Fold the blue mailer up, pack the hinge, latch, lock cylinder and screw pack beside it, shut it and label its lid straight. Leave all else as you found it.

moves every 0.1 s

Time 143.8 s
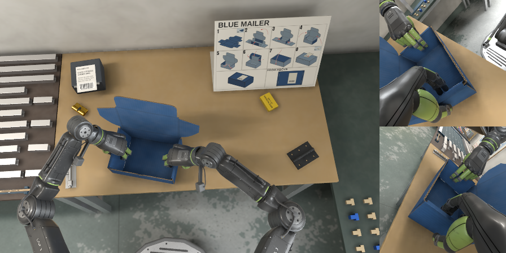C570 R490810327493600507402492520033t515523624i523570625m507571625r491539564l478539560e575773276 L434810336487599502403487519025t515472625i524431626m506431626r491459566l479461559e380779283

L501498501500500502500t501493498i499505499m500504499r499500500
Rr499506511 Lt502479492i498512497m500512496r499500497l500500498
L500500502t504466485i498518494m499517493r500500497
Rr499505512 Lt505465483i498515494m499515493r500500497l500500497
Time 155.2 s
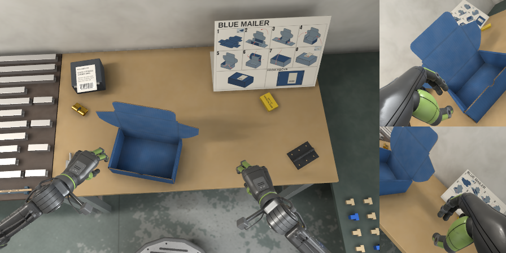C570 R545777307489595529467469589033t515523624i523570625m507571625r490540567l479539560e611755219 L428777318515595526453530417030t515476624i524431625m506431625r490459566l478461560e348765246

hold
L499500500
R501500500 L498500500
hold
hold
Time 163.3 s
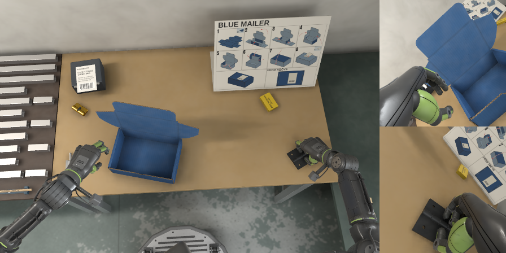C570 R611824339500600501450500586009t517530606i518564607m506544574r490540566l478539560e625758247 L429777324512595529465531412030t515476624i524431625m506431625r490459566l478461560e359763242

Rt500503501i500496501
Ri500496501
R500506499i500496501
R500506499t500502501i500496501
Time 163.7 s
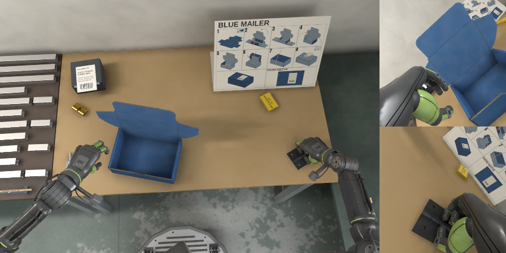C570 R611824339500600501450499586004t517533606i518560607m506544574r490540566l478539560e625758247 L429777324512595529465531412030t515476624i524431625m506431625r490459566l478461560e359763242

Rt500503501i500496501
Rt500498500i500496500
Rt501503498i501497498r500500499l500500499
Rt502511494i502490494m500500497r500500497l501500497
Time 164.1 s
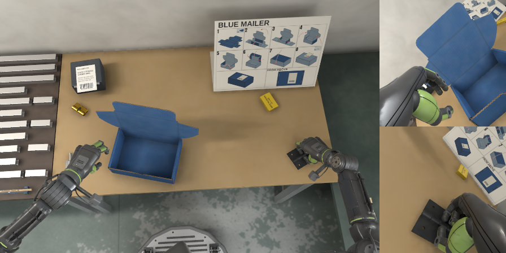C570 R611824339500600501450499586002t517533605i519557606m506544574r490540566l478539559e625758247 L429777324512595529465531412030t515476624i524431625m506431625r490459566l478461560e359763242

Rt502519490i503485491
Rt503519490i504483490m500500497r500500497l501501497
Rt503520489m500500497r500500497
Ri504482489m500500497r500500497l500500498
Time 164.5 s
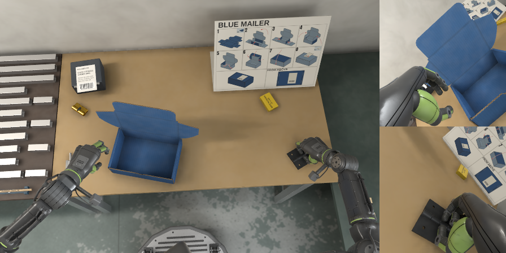C570 R611824339500600501450499586001t517534606i519557607m506544570r490540562l479540556e625758247 L429777324512595529465531412030t515476624i524431625m506431625r490459566l478461560e359763242

Rm500500497r500500497l500500498
hold
R499502498m500500497r500501497l500501498
R495487497499498500500
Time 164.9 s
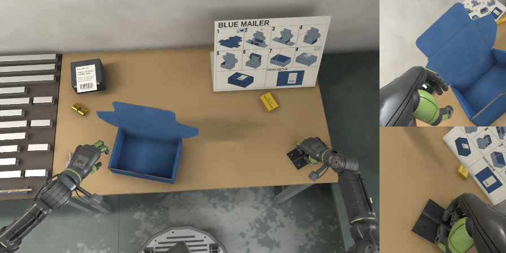C570 R610824338500600500449500586001t517535606i518557607m507544566r490540559l478540553e625758246 L429777324512595529465531412030t515476624i524431625m506431625r490459566l478461560e359763242

R489471495499495500500m500500497r500501498l500501498
R478462493500492500500
R467465488500488499500i504482487m500501498r500501499l500501498
R456472485500483500500
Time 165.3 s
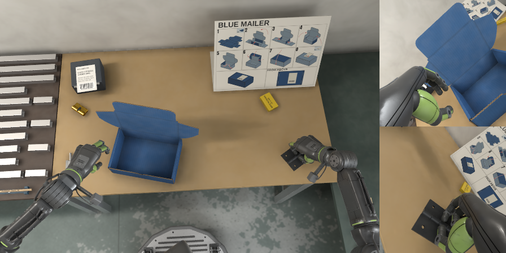C570 R599810335500600500437500578001t518535607i519557608m507545563r490541557l478542551e625756244 L429777324512595529465531412030t515476624i524431625m506431625r490459566l478461560e359763242

R450478484500481500500
R447483486500482500500r499501499
R445485489500484500500
R444487493500487500500e497505521
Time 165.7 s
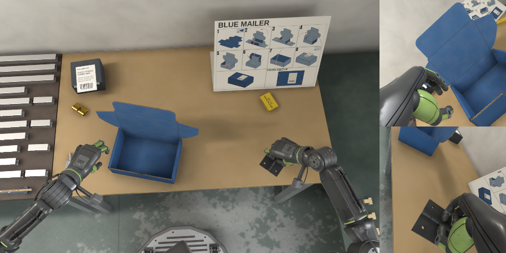C570 R576803329501600500419500559002t518535607i519557608m507545563r490542556l478542551e625757247 L429777324512595529465531412030t515476624i524431625m506431625r490459566l478461560e359763242

R443490496500489500500e495505526
R442492499500491501500
R441493501499493501500
R442492502500494500500
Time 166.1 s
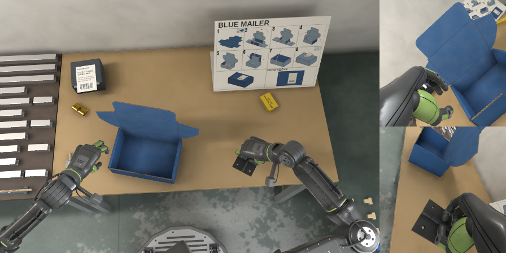C570 R550800329500600500412500548002t518535607i519557608m507545563r490542556l478542551e621760261 L429777324512595529465531412030t515476624i524431625m506431625r490459566l478461560e359764242

R442493501500493500500
R442493501500493500500
R442493501500493500500e471503544
R442493501501493501500e468500542
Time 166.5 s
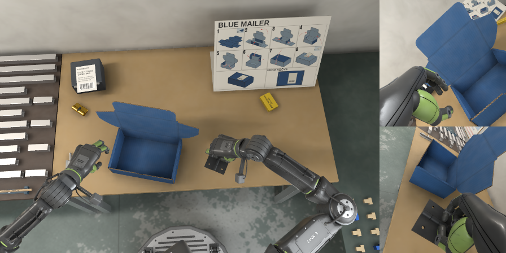C570 R524798330500600500407501538002t518535607i519557608m507545563r490542556l478542551e610763280 L429777324512595529465531412030t515476624i524431625m506431625r490459566l478461560e359763242

R443492501501494501500
R443493501500494500500
R443492501500493500500
R443493501500493500500
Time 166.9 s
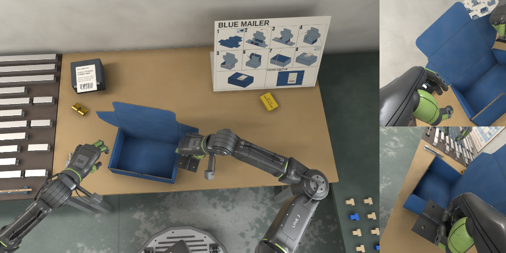C570 R498795331501600499404501528002t518535607i519557608m507545563r490542556l478542551e592763298 L429777324512595529465531412030t515476624i524431625m506431625r490459566l478461560e359763242

R443492501501493501500e452495529
R443492501501493501500e450493525
R449493501500494500500e454495519
R471495500e472497510
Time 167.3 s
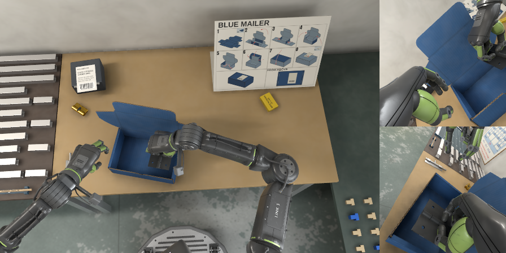C570 R474793332501600499402501519002t518535607i519557608m507545563r490542556l478542551e571761309 L428777324512595529465531412030t515476624i524431625m506431625r490459566l478461560e359763241

R493498499e494499502
R503498499501500501500
hold
R501501500
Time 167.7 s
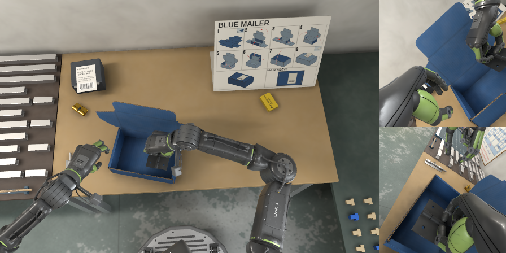C570 R474793332500600500402500519002t518535607i519557608m507545563r490542556l478542551e569761309 L429777324512595529465531412030t515476624i524431625m506431625r490459566l478461560e359763242

R501514500500501501500
R503526500
R504533500
R502535500501500501500
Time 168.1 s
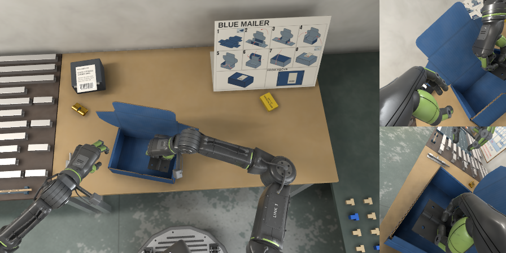C570 R475806332500600500402500520002t518535607i519557608m507545563r490542556l478542551e570767308 L429777324512595529465531412030t515476624i524431625m506431625r490459566l478461560e359763242

R501536500
R500533500
R501525499
R501518499
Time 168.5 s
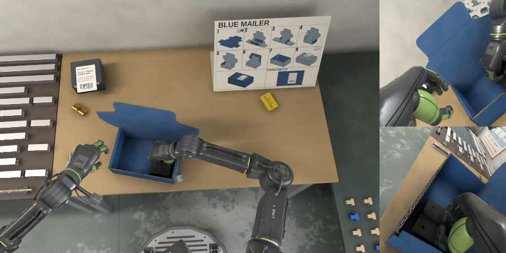C570 R475819332499600500402499519002t518535607i519557608m507545563r490542556l478542551e571775306 L428777324512595529465531412030t515476624i524431625m506431625r490459566l478461560e359763242

R501513499e500504499
R501510499
R501504499
R501501499
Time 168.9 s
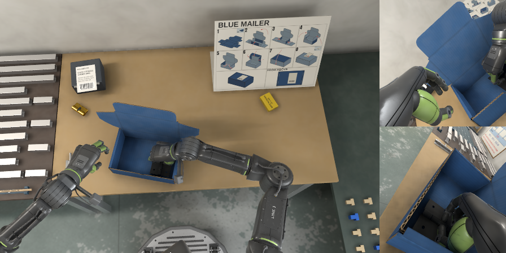C570 R475823332499600501402499519002t518535607i519557608m507545563r490542556l478542551e571777306 L429777324512595529465531412030t515476624i524431625m506431625r490459566l478461560e359764242

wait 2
Rt501514492i502487491
Rt500504498i500496498
Rt499499500i499501500
Rt500496500i499504500
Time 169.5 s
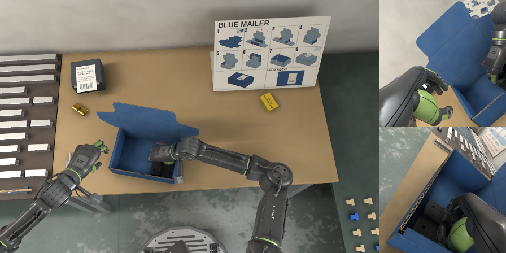C570 R475823332499600501402499520002t518534606i519557607m507545563r490542556l478542551e571777306 L429777324512595529465531412030t515476624i524431625m506431625r490459566l478461560e359764242

R501501499t500494500i499507500m500500501
Rt500491501i499511500m500499505r500498503l500499501
Rt499491502i498511501m500498507r500498506l501498505
Rt499492501i498508501m500499507l501497505
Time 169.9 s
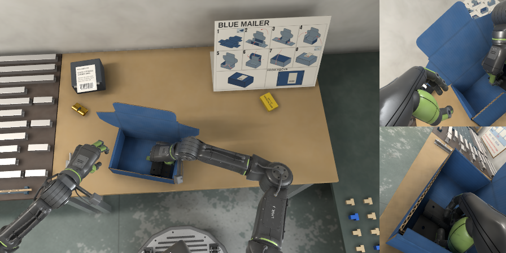C570 R475823332499600501402499520015t517526606i518568607m507544568r490540559l478541552e571777306 L428777324512595529465531412030t515476624i524431625m506431625r490459566l478461560e359764242

Ri498505500m500500506l501499505
Rt500502500i500499500r500500505l500500505
Rt501508498i501492498m499500500r500500502l500500502
Rt501515496i502486496m500500497r500501499l500501499
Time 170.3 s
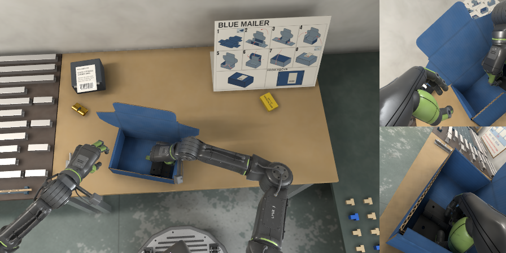C570 R475823332499600501402499519015t517526606i517568607m506544573r490540565l478539559e571777306 L429777324512595529465531412030t515476624i524431625m506431625r490459566l478461560e359764242

Rt502517494i503485493r500500497l501501497
Rt501510497i501492497m500500497r500500497
Rt499491503i498509504m500500502r500500502l500500502
Rt499489503i498510504m500500502r500501503l500500502 Lt500501501i500498501m500501500
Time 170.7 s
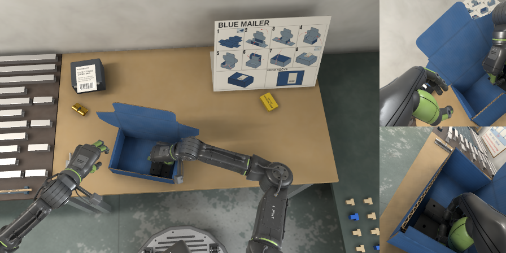C570 R475823332499600501402499520003t518534604i518561605m506544570r490540562l479540556e571777306 L429777324512595529465531412030t515476624i524431625m506431625r490459566l478461560e359764242

Rt499488503i498510504m500500502 Lt500510502i499488503m499509494
Rt500493502m500500503r500500502l500500501 Lt500522501i497476501m499519477
Ri499504502 Lt500530498i495472498m500523460
Rr500499501 Lt500526497i494477496m501514461
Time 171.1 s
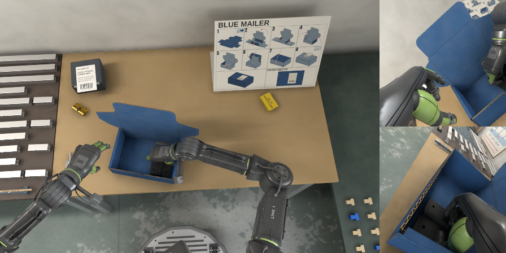C570 R475823332499600501402499520018t517523607i517569608m506543574r490541566l478540559e571777306 L429777324512595529465531412052t515497626i521407627m505452600r490459566l478461560e359764242

Rt500499500l501499501 Li494487497m501504476
Rt501500500i499502501 Lm501500490
Rt501501500i500501501
Rt500502500
